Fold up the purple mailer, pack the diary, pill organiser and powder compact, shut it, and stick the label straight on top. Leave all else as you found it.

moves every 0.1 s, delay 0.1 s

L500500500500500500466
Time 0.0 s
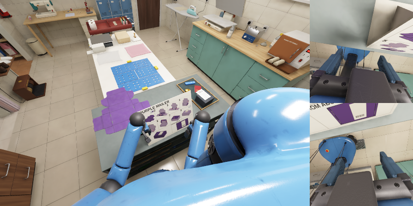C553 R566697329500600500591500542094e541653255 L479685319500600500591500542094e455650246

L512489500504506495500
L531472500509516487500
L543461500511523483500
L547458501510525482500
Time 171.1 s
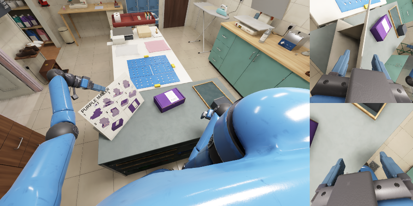C553 R589664339516593532590500457094e544654264 L419642382564571529575450456059e413608292

L514515506
L504505501
L500499500
L500499499500500500460
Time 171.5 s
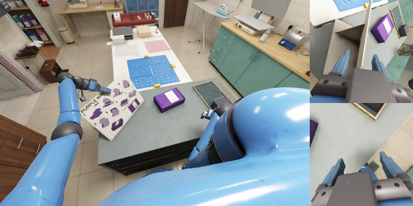C553 R589664339516593532590500457094e544654264 L421644383564571529575450456059e415609292

L500499500500500500460
L500500500500500500460
hold
L500500500500500500460
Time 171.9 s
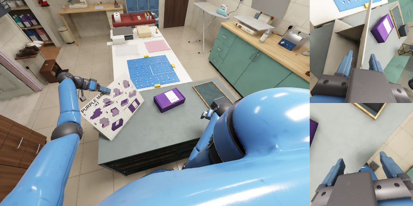C553 R589664339516594532590500457094e544654264 L421644383564571529575450456024e415609292

hold
hold
hold
hold
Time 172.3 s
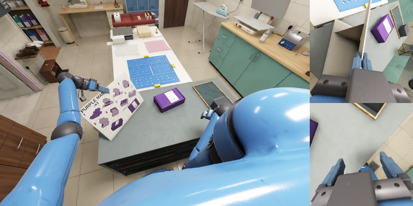C553 R589664339516593532590500457094e544654264 L421644383564571529575450456007e415609292

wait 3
L500482500
L502468498500501500500
L511475489500508500500
L521491477500515499500
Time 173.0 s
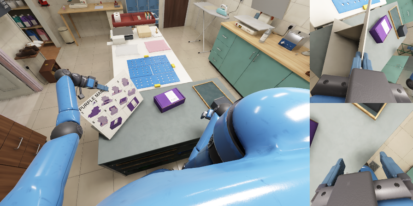C553 R589664339516594532590500457094e544654264 L422636382564571528574451455007e416608293

L526497472502517499500
L528499471504515499500
L529499469509510499500
L531499467513506499500
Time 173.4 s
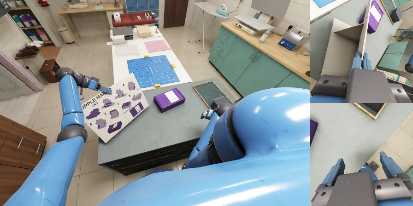C553 R589664339516594532590500457094e544654264 L434635370569570516562453437007e421619287

L532499464514506498500
L533499463513507497500
L533500463511507497500
L533500463510508497500
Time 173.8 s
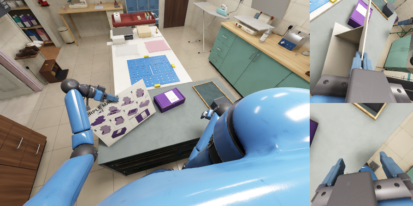C553 R589664339516593532590500457094e544654265 L450635352573565523553468422007e429636272

L534500465506507495500
L536500469502506494500
L541499481498506496500
L546499495495507499500
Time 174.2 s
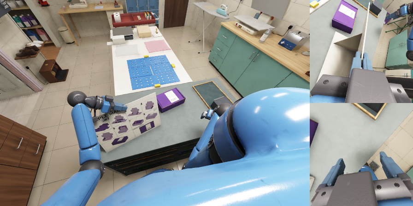C553 R589664339516593532590500457094e544654265 L466635340578560518544469416007e436643263

L548500506493508501500
L547499511493508502500
L546499512493507503500
L546499511494507504500
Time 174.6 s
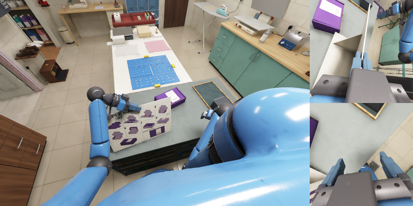C553 R589664339516593532590500457094e544654264 L485635342578563505536462415007e444638272

L546499511494508504500
L546499511493508505500
L545499512493508506500
L544500512493509506500
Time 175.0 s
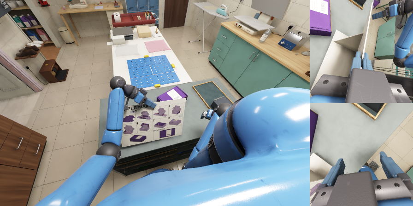C553 R589664339516593532590500457094e544654264 L505635348573567488528455415007e455627284

L544499512494507505500
L545499512496504504500
R500499499 L546499511499502503500
L544500511
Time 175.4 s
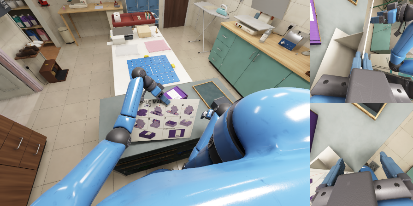C553 R589664339516594532590499457094e544654264 L526635353567570476522449417007e467613293

L527511508
L511524503
L505528499500499500497
L501519501501499501540
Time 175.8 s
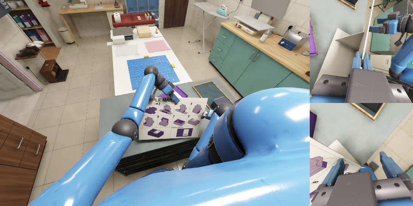C553 R589664339516593532590499457094e544654265 L536640356567570475521449416008e471609295

L500512502501498503540
L500506501500498503540
L500502501501499503540
L500500501501500502532
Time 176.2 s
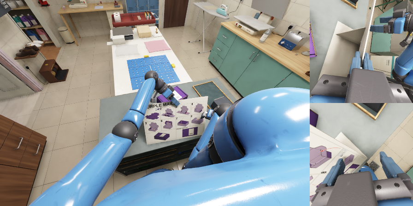C553 R589664339516594532590500457094e544654264 L535644355567570475522449417025e471610294

hold
hold
hold
L498499500500499500510
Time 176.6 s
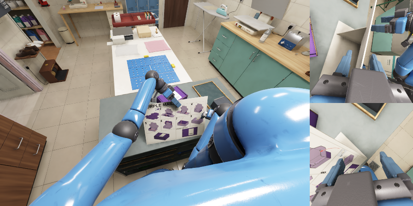C553 R589664339516593532590500457094e544654264 L536644356566571476522450416049e471609294

L490489503
L480478507
L474472510
L474473509
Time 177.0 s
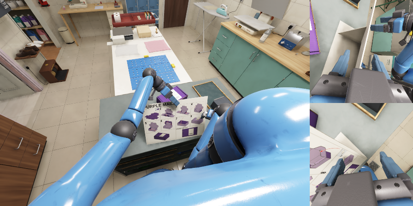C553 R589664339515593532590500457094e544654264 L528636358567571477523450416059e467608296

L484482505
L495494502
hold
L501500499
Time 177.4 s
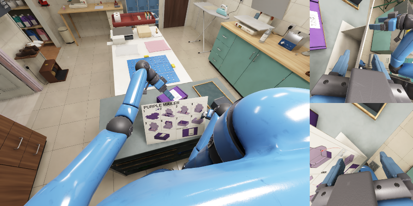C553 R589664339516593532590500457094e544654264 L524632360567571476523450416059e466606298

hold
L498498499500500500534
L490484497500494502500
L480469493500487504500
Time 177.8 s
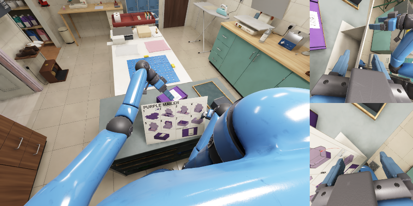C553 R589664339516594532590500457094e544654264 L523630359567571477525450417061e465608297

L470473488502483502500
L463488485505481499500
L457497483506480497500
L450499480505480496500
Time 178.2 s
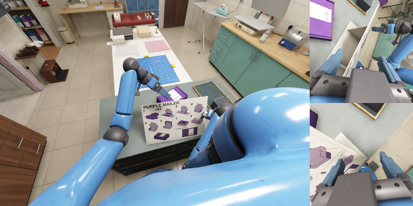C553 R589664339515594532590500457094e544654264 L509621354569573500547455424093e456624286

L445500479504481496500
L444501479504481497500
L444501479504481498500
L443500479505482499500
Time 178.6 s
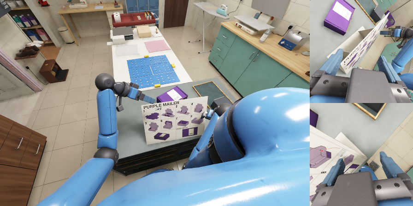C553 R589664339515594532590500457094e544654264 L482621344568568529568457441093e444638271

L442500478505483500500
L441501478505482501500
L441501479506482502500
L441501479507482504500
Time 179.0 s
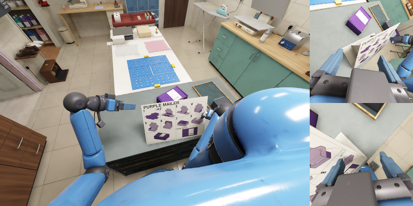C553 R589664339515594532590500457094e544654264 L459621335558565549581462455093e436646256

L440500478507481506500
L439500478506481509500
L438501478505481511500
L437502477504480514500
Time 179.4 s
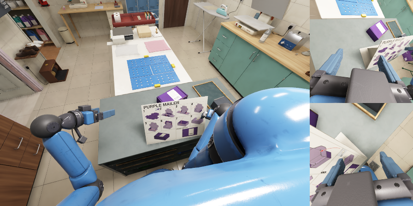C553 R589664339515593532590500457094e544654265 L433621325534564569594475477093e433650243

L437505477501479516500
L440516479494480517500
L447531482487481515500
L462548487481483508500
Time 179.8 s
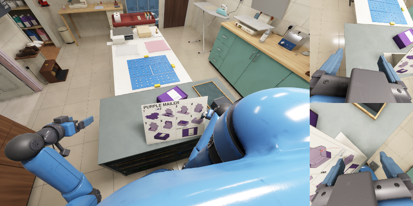C553 R589664339516593532590500457094e544654265 L406626316497570572600497507093e434652237

L476560491477485501500
L483564494477486496500
L486564495478487493500
L488563495478486491500
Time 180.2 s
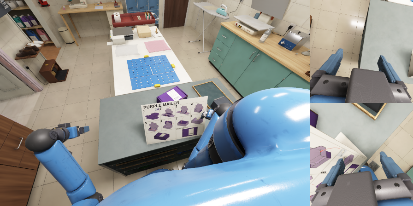C553 R589664339516593532590500457094e544654264 L396652312485589543596502529093e436652236

L490553495482487491500
L494529497490493495500
hold
hold
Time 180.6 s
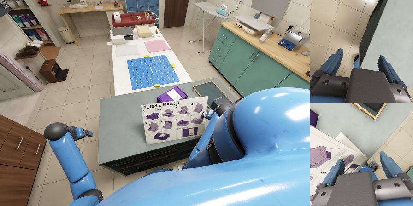C553 R589664338516593532590500457094e544654264 L393670310490597520591501542093e435651238

hold
hold
hold
hold
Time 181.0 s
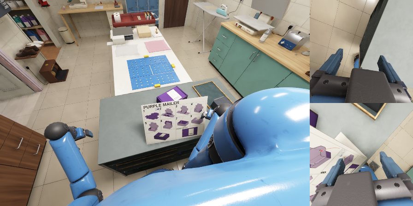C553 R589664339516593532590500457094e544654265 L392670310490597521591501542093e435651238

hold
L500499500
hold
hold
R516493494502500499500
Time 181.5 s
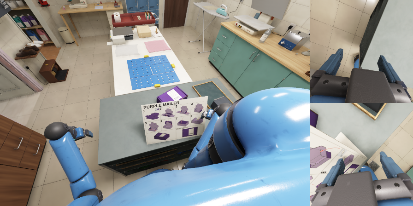C553 R589664339516593532590500457094e544654264 L392670310490597521591501542093e435651238

R533486489503500498500
R539483487504501496500
R536484487505501495500
R522490491
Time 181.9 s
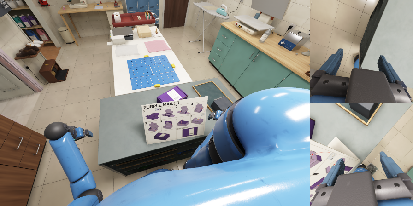C553 R602658334520591537590498456094e547654268 L392670310490597521591501542093e435651238

hold
hold
R499500501
hold
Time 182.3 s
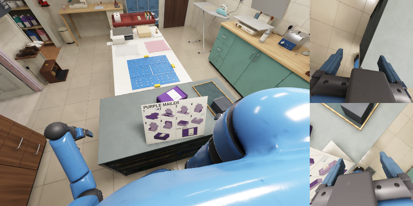C553 R606656333521590538590497456094e548654268 L392670310490597521591501542093e435651238

hold
hold
hold
hold
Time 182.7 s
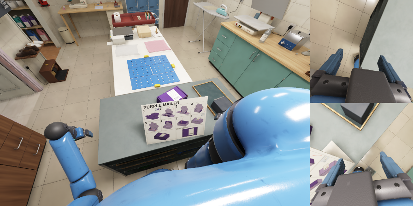C553 R606656333521590538590497456094e548654268 L392670310490597521591501542093e435651238

L500500500
hold
hold
hold
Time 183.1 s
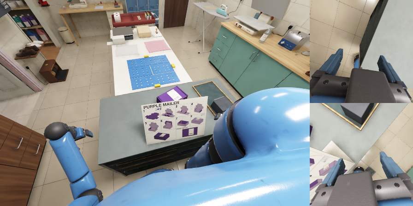C553 R606656333521590538590497456094e548654268 L392670310490597521591501542093e435651238

hold
hold
hold
hold
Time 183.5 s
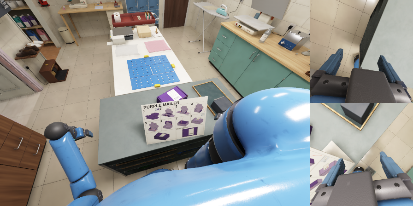C553 R606656333521590538590497456094e548654268 L392670310490597521591501542093e435651238

done
